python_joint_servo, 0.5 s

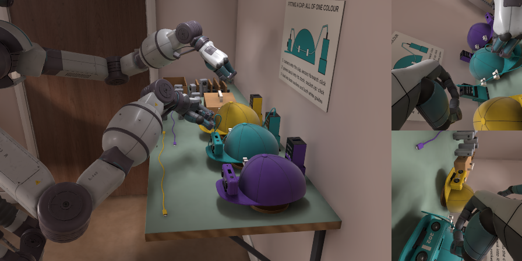R joints 80 28 -51 110 25 -61 -35, 838 12 135, 82 -19 -53, 21 98 -3, 0, tips 24 43 133, 27 70 136, 8 56 79. L joints 95 40 -45 91 66 -64 -38, 916 183 244, 55 10 -83, -38 92 -14, 0, tips 23 -49 133, 29 -66 135, 9 -55 86. Torso joints 403. Base. Camera 669 -1065 573, 9 92 -39, 100 -9 0
right.servo_j([1.397, 0.483, -0.891, 1.911, 0.445, -1.062, -0.619])
right.gripper.move(0.000)
right.move_thumb(0.024, 0.043, 0.133)
right.move_index(0.027, 0.070, 0.136)
right.move_middle(0.008, 0.056, 0.079)
left.servo_j([1.664, 0.695, -0.779, 1.597, 1.158, -1.110, -0.658])
left.gripper.move(0.000)
left.move_thumb(0.023, -0.049, 0.133)
left.move_index(0.029, -0.066, 0.135)
left.move_middle(0.009, -0.055, 0.086)
torso.move(0.403)
base.move(0.000, 0.000, 0.000)

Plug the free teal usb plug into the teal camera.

right.servo_j([1.378, 0.485, -0.886, 1.909, 0.438, -1.037, -0.612])
right.move_thumb(0.025, 0.050, 0.130)
right.move_index(0.028, 0.064, 0.132)
right.move_middle(0.008, 0.055, 0.079)
left.move_thumb(0.024, -0.051, 0.132)
left.move_index(0.028, -0.065, 0.135)
left.move_middle(0.009, -0.054, 0.085)
